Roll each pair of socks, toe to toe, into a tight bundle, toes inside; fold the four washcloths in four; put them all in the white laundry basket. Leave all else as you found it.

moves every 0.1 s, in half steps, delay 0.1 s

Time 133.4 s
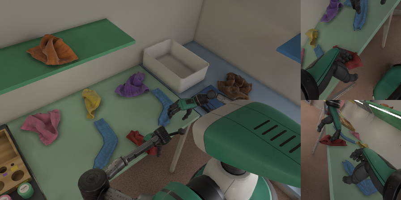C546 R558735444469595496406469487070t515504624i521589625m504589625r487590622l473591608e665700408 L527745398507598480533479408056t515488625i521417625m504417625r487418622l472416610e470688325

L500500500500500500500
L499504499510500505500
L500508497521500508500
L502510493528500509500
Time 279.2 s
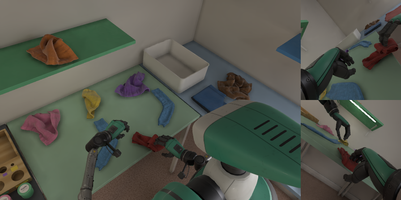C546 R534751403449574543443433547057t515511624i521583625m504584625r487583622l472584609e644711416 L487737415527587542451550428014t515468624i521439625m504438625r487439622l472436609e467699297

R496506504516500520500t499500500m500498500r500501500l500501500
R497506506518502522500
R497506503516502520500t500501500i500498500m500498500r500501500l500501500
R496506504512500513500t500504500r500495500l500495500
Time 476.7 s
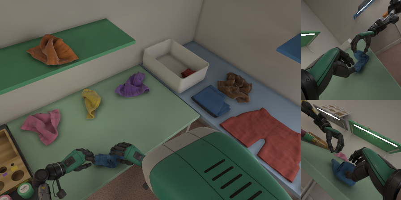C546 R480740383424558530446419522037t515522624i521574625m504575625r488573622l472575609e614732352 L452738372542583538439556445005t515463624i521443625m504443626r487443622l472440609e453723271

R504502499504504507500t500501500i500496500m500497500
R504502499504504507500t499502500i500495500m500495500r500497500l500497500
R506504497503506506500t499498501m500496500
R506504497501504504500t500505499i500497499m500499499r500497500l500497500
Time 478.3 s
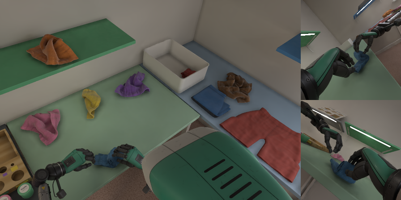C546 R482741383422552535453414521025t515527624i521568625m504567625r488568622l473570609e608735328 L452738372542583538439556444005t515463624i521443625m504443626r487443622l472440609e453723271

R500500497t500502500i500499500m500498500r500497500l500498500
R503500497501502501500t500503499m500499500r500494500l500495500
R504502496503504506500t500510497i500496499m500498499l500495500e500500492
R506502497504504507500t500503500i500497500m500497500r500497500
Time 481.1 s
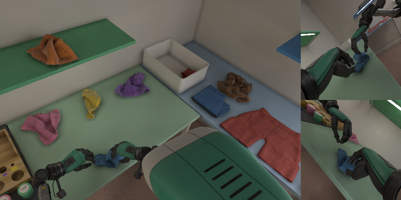C546 R483742382467593516416463540023t515528624i521566625m504566625r488566622l472568609e594739344 L452738372542583538439556444005t515463624i521443625m504443626r487443622l472440609e453723271

R496494501500498497500t500494500i500506500m500506500r500506500l500506500
R497494503500498497500t500498500i500502500m500502500r500502500l500502500
R499496501t500493500i500506500m500507500r500506500l500506500
R497496500499498499500t500498500i500502500m500502500r500502500l500502500
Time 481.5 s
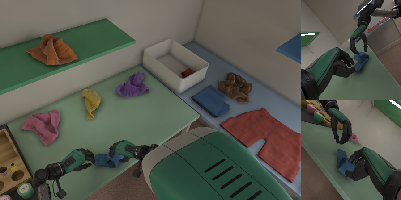C546 R482741383468594515415465540032t515523624i521571625m504571625r487571622l472573609e592739346 L452738372542583538439556444005t515463624i521443625m504443626r487443622l472440609e453723271

R496496501499498499500t500493500i500506500m500507500r500506500l500507500
R494498503497498497500t500498500i500502500m500502500r500502500l500502500
Rt500493500i500507500m500506500r500507500l500507500
R497502503500500497500t500498500i500502500m500501500r500502500l500501500
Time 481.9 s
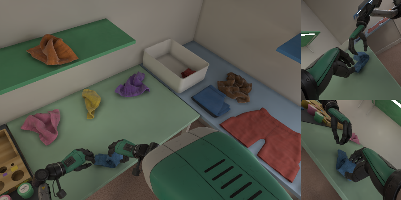C546 R481741383469594513414467539043t515518624i521576625m504576625r487576622l472579609e591739347 L452738372542583538439556444005t515463624i521443625m504443626r487443622l472440609e453723271

R497502503500498497500t500493500i500507500m500506500r500507499l500506500
R496500501499498496500t500498500i500501500m500502500r500501499l500501500
R496500501t500493500i500506500m500507500r500506500l500507500e495498518
R496500501499498499500t500498500i500501500m500502500r500501500l501501500e501496524
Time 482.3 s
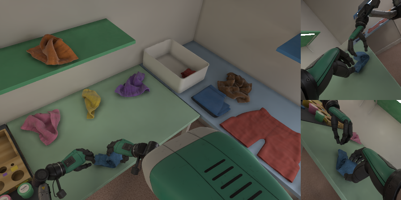C546 R480741383472595512413469538053t515513624i521581625m504581625r487582621l472584610e589739348 L452738372542583538439556444005t515463624i521443625m504443626r487443622l472440609e453723271

R496500501499498499500t500493500i500507500m500507500r500507500l501506499e498496518
R496502501497498497500t500498500i500502500m500502500r500502500l500501500
R496502501499498496500t500493500i500507500m500506500r500507500l500504499
R497504503t501498500i500502500m500502500r500502500
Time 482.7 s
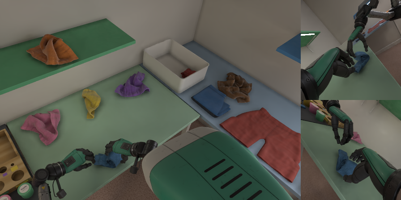C546 R479741383473596511412471538064t514507624i521586625m504587625r487587622l472590609e588738352 L452738372542583538439556444005t515463624i521443625m504443626r487443622l472440609e453723271

R499506501499500499500t501495500i500505500m500505500r500505500l500505498
R499510501499500499500m500503500l500504499
R500510500t500496500i500503500m500503500r500503500l499505498
R499512499499500499500i500502500m500502500r500502500
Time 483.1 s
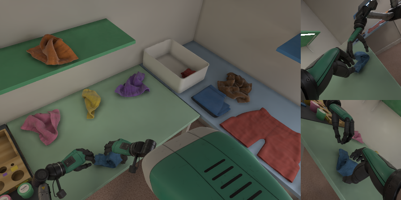C546 R479743384475596510411473537073t515503625i521591625m504591625r487592622l473592608e587738353 L452738372542583538439556444005t515463624i521443625m504443626r487443622l472440609e453723271

R500514500l500502499
R499512501
R500508500
hold
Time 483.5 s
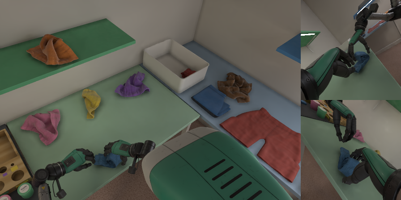C546 R478746384476597510411474538077t515500625i521593625m504593625r487593622l472595607e588738352 L452738372542583538439556444005t515463624i521443625m504443626r487443622l472440609e453723271

Rl500499500
hold
Rt500502500i500498500m500498500r500498500l500498501
Rt500503500m500499500r500494500l500496502
Rt500508501i500496501m500498500
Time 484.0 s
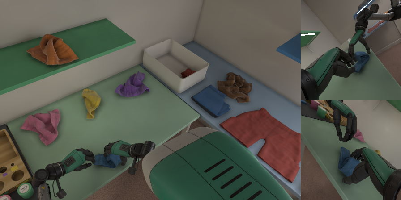C546 R478746384476596510411474538076t515501624i521592625m504592625r487592622l472593607e588738352 L452738372542583538439556444005t515463624i521443625m504443626r487443622l472440609e453723271

R500500500t500504500i500496500m500496500r500497500
Rt500502500i500499500m500499500r500497500l500497501
Rt500505500i500497500m500498500
R500500500t500502500i500498500m500496500r500495500l500495500
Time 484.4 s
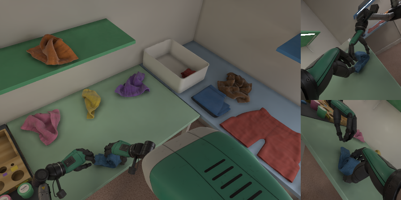C546 R478746384476596510411474538068t515506625i521589626m504590625r487587622l472589609e588738352 L452738372542583538439556444005t515463624i521443625m504443626r487443622l472440609e453723271

R500502500501500501500t500503500i500496500m500495500
Rt500502500m500495500r500495500l500497499
Ri500496500m500495500l500497500
Rt500502500i500496500m500495500r500495500l500495500
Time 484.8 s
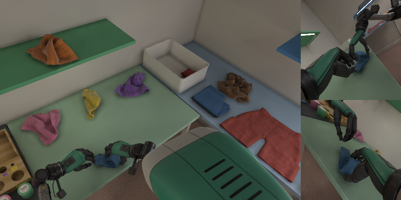C546 R478747384475596510411473537059t515510625i521585626m504584625r487582622l473584609e589738352 L452738372542583538439556444005t515463624i521443625m504443626r487443622l472440609e453723271

R500500500501500501500t500503500i500496500m500495500
R501500499503500503500t500505500i500496500m500495500r500495500l500495500
R501500499503500503500t500504500i500495500m500495500r500496500
R503500500501500504500t500506500i500495500m500495500r500495500l500495500
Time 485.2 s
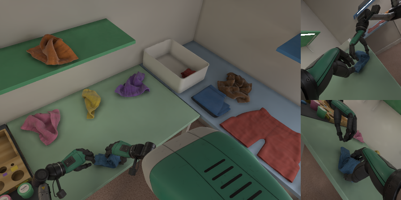C546 R478747384474596511412471537050t515514625i521580626m504578625r487577622l473578609e589738352 L452738372542583538439556444005t515463624i521443625m504443626r487443622l472440609e453723271

Ri500494500m500495500
R500502500501500504500t500505500i500494500m500495500r500495500l500495500
Rt500505500i500494500m500495500
R500500500503500503500t500505500i500493500m500495500r500495500l500495500
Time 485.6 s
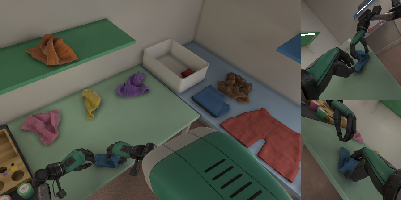C546 R479747384471595512412469537038t515519625i521572626m504572625r487571622l472573609e591738351 L452738372542583538439556444005t515463624i521443625m504443626r487443622l472440609e453723271

R500500500503500503500t500506500m500495500
R501500499501500504500t500506500
R501500499t500507498i500496499m500498499r500493500l500494500
Rt501512497i500492498m500496499r500492500l500493500
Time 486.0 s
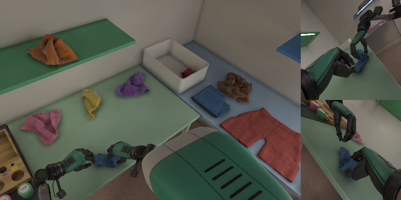C546 R479747384469594513413466536026t515525625i521567626m504566625r487567622l472569609e592738350 L452738372542583538439556444005t515463624i521443625m504443626r487443622l472440609e453723271

Rl500494500
Rt500505499i500496499m500498500
Rt500501500i500499500l500498500
Rt500499500r500499500
Rt500498500
Ri500500501r500498500l500499500
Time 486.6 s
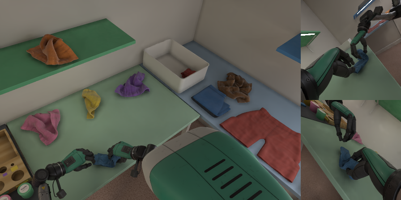C546 R479747384469594513413466536015t516532623i521561625m504563625r487559622l472561609e592738350 L452738372542583538439556445005t515463624i521443625m504443626r487443622l472440609e453723271

Rt500499501
Rt500499501
hold
R500500500t500501500m500499500r500499500l500499500
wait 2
R496496501496496487500 L490494490499494501500
R491494503491494476500 L482490478497490500500
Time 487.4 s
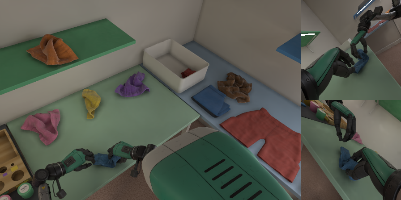C546 R479747384470594513413467536018t515529624i521562626m504563625r487557622l472559609e592738350 L452738372541583538439556444005t515463624i521443625m504443626r487443622l472440609e453723271

R489492502490492471500 L478488474497488500500
R490492501488492470500e444486555 L480488475499488501500
R490490501488492470500e448478565 L480488475497486503500
R491492503490492471500e447476558 L480486478497486503500
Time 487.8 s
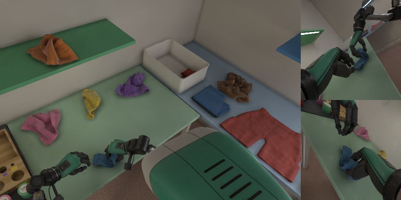C546 R477746384490599504406489533018t515529624i521562626m504563625r487557622l472559609e581736359 L448735367537584540444554438005t515463624i521443625m504443626r487443622l472440609e453723264

R489492502490492471500e447472552 L481488480499490501500
R487494501491490470500e449466553 L482490478499492501500
R487494501493490471500e450460555 L484488480499490501500
R489494502493490471500e452458551 L485490481499490501500
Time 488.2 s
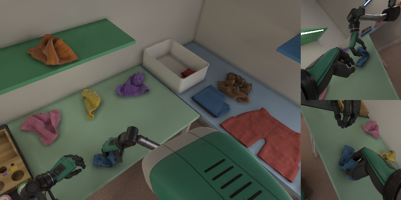C546 R475745384512599498404512527018t515529624i521562626m504563625r487557622l472559609e570730371 L443733362532585542448553433005t515463624i521443625m504443626r487443622l472440609e452722258

R489494502493490471500e452456545 L484490482500492500500
R487494501493492471500e449452539 L485492481499492501500
R487496501493492471500r500499500e449452534 L486492483499490501500
R487496501493490471500e449450528 L488490484499490501500
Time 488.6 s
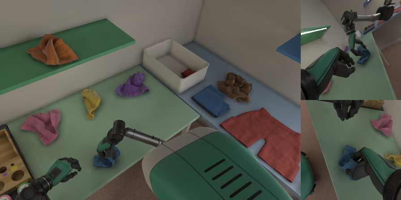C546 R474744384534594494408534519017t515529624i521562626m504563625r487557622l472559609e560721381 L440731358528586543453551429005t515463624i521443625m504443626r487443622l472440609e452721253

R487496501493492471500e450450522 L486492485497492500500
R487496501495494472500e450448517 L488494487
R487500501497492473500e452448510 L490494490500496500500
R487500501497492473500e450448505 L492494491500496500500
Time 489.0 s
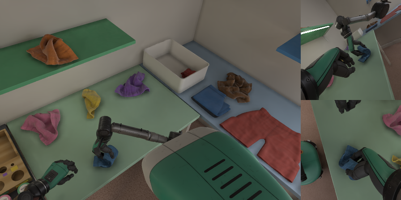C546 R472743384554584493417554512017t515529624i521562626m504563625r487556622l472559609e549710385 L437729355526586543456551426005t515463624i521443625m504443626r487443622l472440609e452720249

R486500500497494473500l500499500e449448498 L493494490500496500500
R486500500497494473500e445448491 L493496490499494501500
R484500501498492474500e444446481 L492494491499494501500
R487500501497494476500e446450474 L493496493500496500500
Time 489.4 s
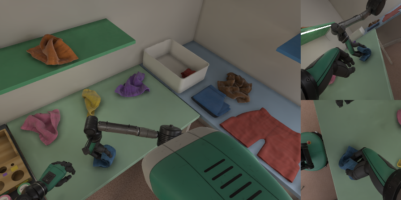C546 R469742385570571494430571507017t515529624i521562626m504563625r487556622l472558609e537699385 L436728353524587544459550424005t515463624i521443625m504443626r487443622l472440609e453720246

R493498501498496486500e467468482 L497496494
hold
L500498500
hold
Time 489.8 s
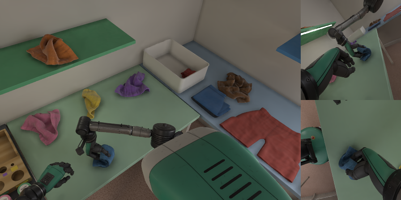C546 R468742385577564495436577504017t515529624i521562626m504563625r487556622l472558609e530691381 L435728352524586544460550423005t515463624i521443625m504443626r487443622l472440609e453719245

hold
R499500499501500507500t499500500r500501500l500501500
R496498498502500517500i500500499r500504500l500504500e529508528
R496498498502500526500t500498500i500504499m500504500r500508500l500508500
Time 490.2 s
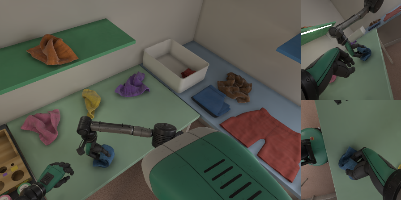C546 R468742385574567496433574504018t515529624i521562626m504563625r487557622l472559609e531692382 L435728352524586544460550423005t515463624i521443625m504443626r487443622l472440609e453719245

R496498498502500528500t500500501i500503500m500502501
R494498497502498528500t500497500i500505500m500504500r500508500l501508500
R492496497502498528500t501500500i500501500m500501500r500503500l501503500
R494498497502498528500t500497500i500503500m500503500r500505500l500505500e542514521
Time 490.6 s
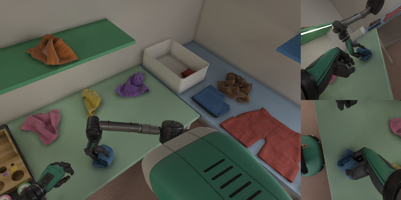C546 R466742384559581498419559504023t515527625i521566625m504566625r487566622l472568609e539696389 L435728352524586544460550423005t515463624i521443625m504443626r487443622l472440609e453720245

R494498497499500528500t500499500i500500501m500501500r500501500l500501500
R494498497499498528500t500496500i500504500m500504500r500504500l500504500
R493500498500498527500t500500499i500499500m500500501r500499500l500499500
R493500498502498528500t500496500i500504500m500504500r500504500l500504500
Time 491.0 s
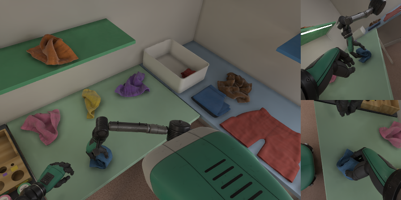C546 R464742384540592498409540503029t515525625i521569625m504569625r487569622l473571609e548699393 L435728352524586544460550423005t515463624i521443625m504443626r487443622l472440609e453719245

R493500498502498528500t500499500i500501500m500501500r500501500l500501500
R494500497500498527500t500496500i500505500m500504500r500505500l500505500
R493500498500498527500t500499500i500501500m501500500r500500499l500501500
R493500498500498530500t500495500i500505500m500505500r500505500l500505500
